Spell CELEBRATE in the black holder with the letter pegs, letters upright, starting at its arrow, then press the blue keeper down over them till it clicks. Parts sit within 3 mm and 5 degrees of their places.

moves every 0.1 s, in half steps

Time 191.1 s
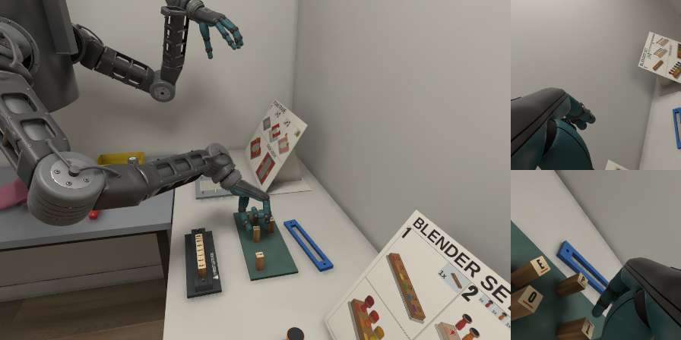C526 R503623416510593464599494513017t515524624i515569625m506543574r490540566e421562357 L474516496534594497426529561096t515512623i521394624m504394625r487393622e408552549

R500518500t500504500i500495500
R500512500t500504500i500495500
R500506500t500504500i501495500
R500504500t500504500i501494500
Rt500504500i501494500
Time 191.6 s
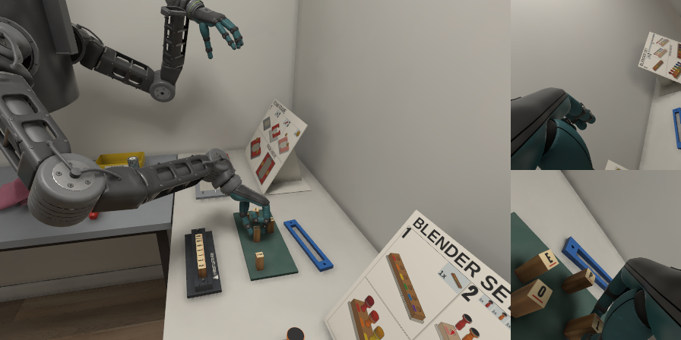C526 R503627415510593464599494513007t515530625i516561626m506543574r490540566e421563358 L474516496534594497426529561096t515512623i521394624m504394625r487393622e408552549

Rt500502499i500497499
Rt501507498i501494498m500500499r500500499
Rt501512496i501489496m500500497r500500497
R500498500t501513496i501488496
R500482500t501514496i502487495m500500497r500500497
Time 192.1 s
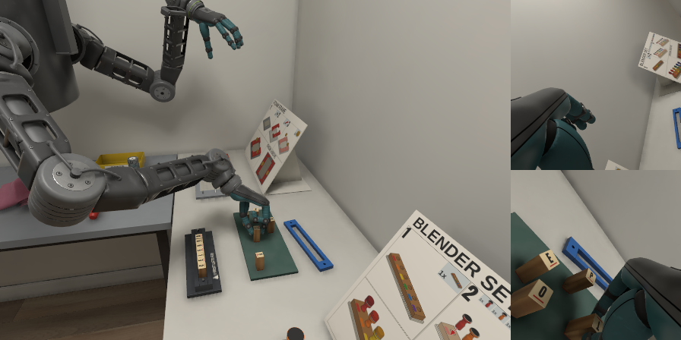C526 R503627416510593464599494513005t515531624i516560626m506544572r490540564e421563358 L474516496534594497426529561096t515512623i521394624m504394625r487393622e408552549

R497462499m500500497r500500497
R486434497m500500497e504474473
R466416496500498500500t501513497i502488496m500500497r500500497
R432432493500494500500
R398466489500490500500t502513496m500500497r500501497
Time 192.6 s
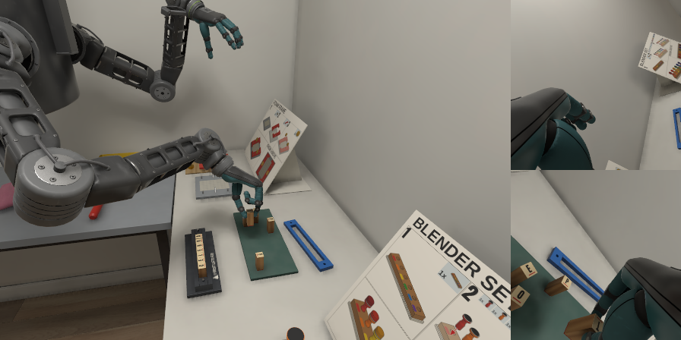C526 R498613415511593464599494515005t515531624i516559625m506544568r490540560e419557350 L475516496534594497426529561096t515512623i521394624m504394625r487393622e408552549

R378490488498490501500
R378500488498490501500m500500497r500501498e456476445
R387514489499492503500
R401530489501494502500
R435540493m500501498r500501499
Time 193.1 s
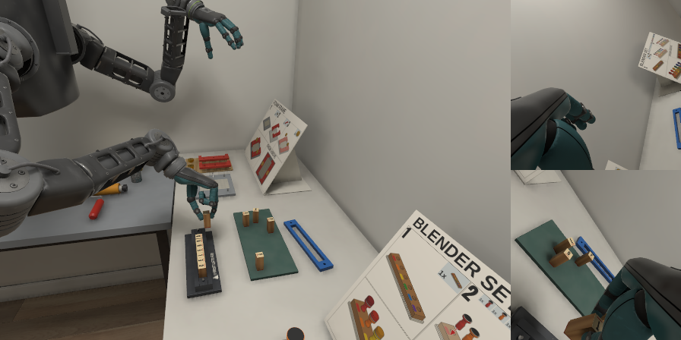C526 R469612412514593465597494523005t515532624i516559625m506544564r490541557e408552337 L474516496534594497426529561096t515512623i521394624m504394625r487393622e408553548

R472540497
R496524501498500501500
R498510501
hold
R500500500
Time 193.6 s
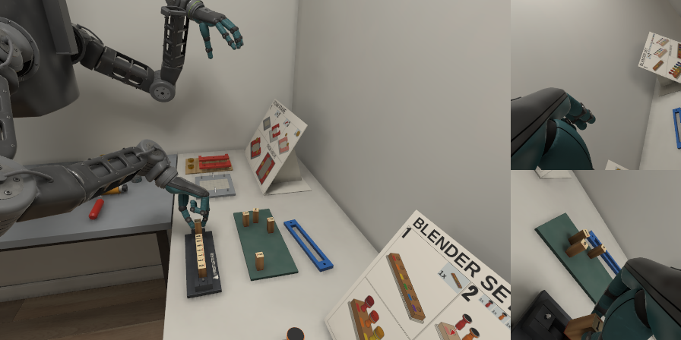C526 R463619411514593465597495524006t515532624i516559625m507545562r490542556e406554337 L474516496534594497426529561096t515512623i521394624m504394625r487393622e408552548

hold
R502502499
R499506496
R498510494
R498510494
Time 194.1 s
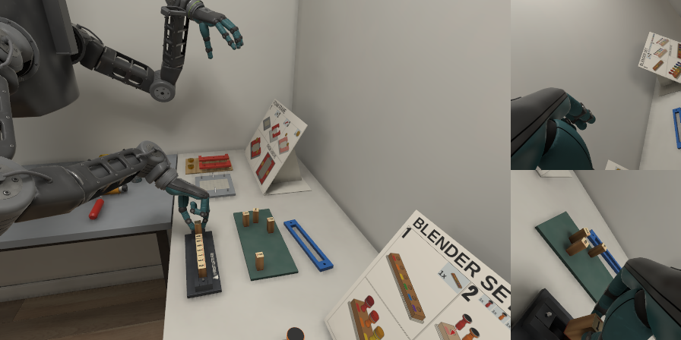C526 R463620411514593465597495524006t515532624i516559625m507545562r490542556e405554336 L474516496534594497426529561096t515512623i521394624m504394625r487393622e408552549

R499510496499502498500
R499510496
R501510497
R501510497
R501510497
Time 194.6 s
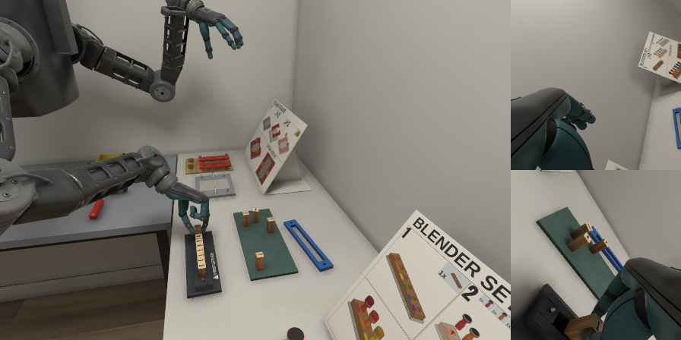C526 R463622410514592465597494523006t515532624i516559625m507545562r490542556e405555337 L474516496534594497426529561096t515512623i521394624m504394625r487393622e408552549

R499510498
R499510498
R500510500
R500512500
R500512500
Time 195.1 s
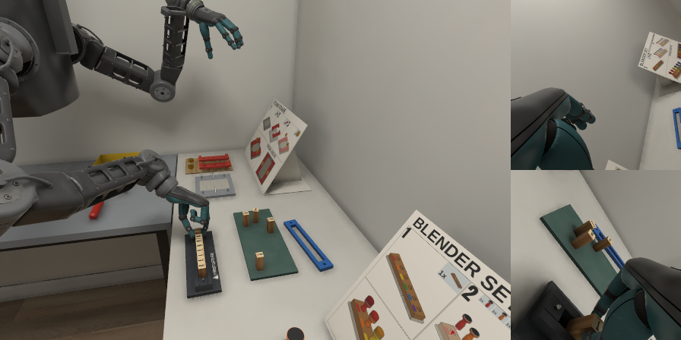C526 R463625409514592465597494523006t515532624i516559625m507545562r490542556e404555337 L474516496534594497426529561096t515512623i521394624m504394625r487393622e408552549

R499510498
R499508498
hold
hold
hold
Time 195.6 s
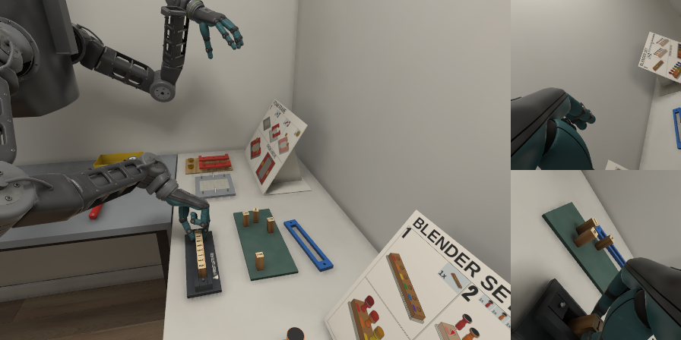C526 R463627409514592465597494523006t515532624i516560625m507545562r490542556e404556337 L474516496534594497426529561096t515512623i521394624m504394625r487393622e408552549

Rt500506498i501493498
R500500500t501500500i500499500
Rt500498500i500502500
Rt500496500i499504500
Rt500490500i500512499m500500502r500499502
Rt500488500i500515499m500497504r500499505
R500500500t500492500i500510500m500500505r500499506
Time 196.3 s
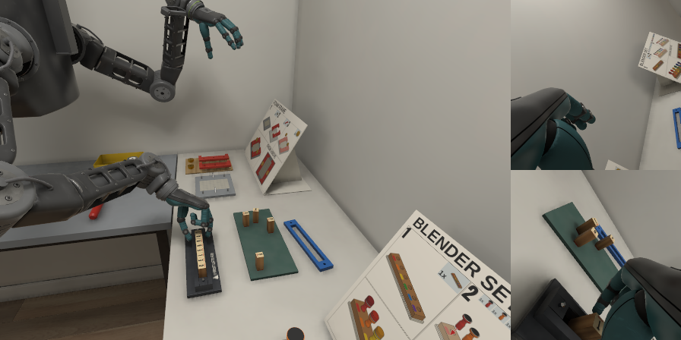C526 R463627409514592465597494523023t515520624i515574625m507543565r490541559e404556337 L474516496534594497426529561096t515512623i521394624m504394625r487393622e408552549

Rm500500506r500499506
R500496500m500500506r500499505
R501482502m500500506
R508464504501496502500m500500504r500500502
R528452520499484506500
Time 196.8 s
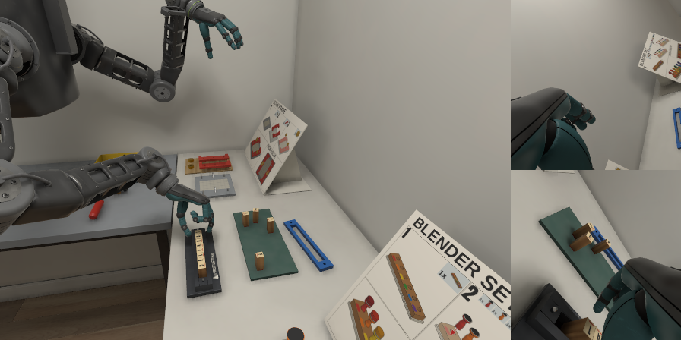C526 R463623410514593465597495524026t515518624i515575625m507544573r490540565e405555337 L474516496534594497426529561096t515512623i521394624m504394625r487393622e408552549

R550452534496470512500e537478509
R560470546493456519500
R561490548492446520500
R553502544491438516500
R548502540492434510500
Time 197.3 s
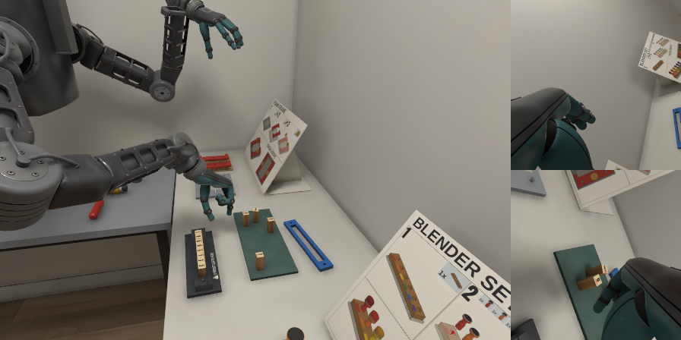C526 R478617421517592465575511565026t515518624i515575625m507544574r490540566e415551341 L474516496534594497426529561096t515512623i521394624m504394625r487393622e408552549

R548502535498434504500
R547502534504432499500
R547504534511434495500
R550504534517438493500
R555504538520446494500
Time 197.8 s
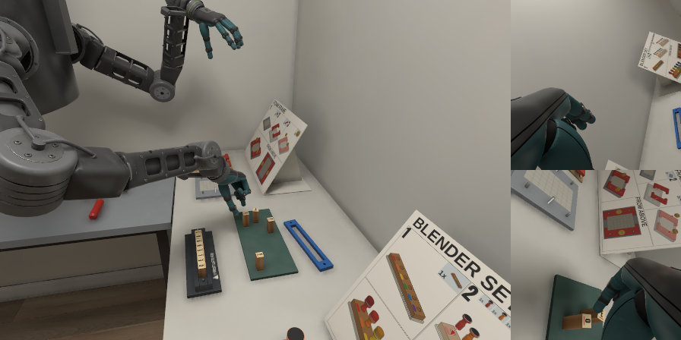C526 R491618431534593486527504596026t515518624i515575625m507544574r490540566e421546343 L474516496534594497426529561096t515512623i521394624m504394625r487393622e408552549

R560504539520456494500
R555502535517468496500
R541502528511480498500e530498530
R520502515504490499500
R506502506
